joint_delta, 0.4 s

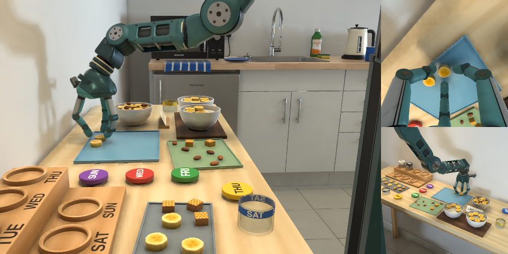R joints -1 29 56 29 -55 130, 588 52 853, 0 0 -100, -76 -64 0, 38, tips 0 -27 152, 24 14 152, -24 14 152. Torso joints 790. Base. Camera 104 850 1109, 27 -93 -26, -96 -28 0

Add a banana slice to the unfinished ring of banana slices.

R500507463511527481490t500505500i496497500m504497500 B500500500
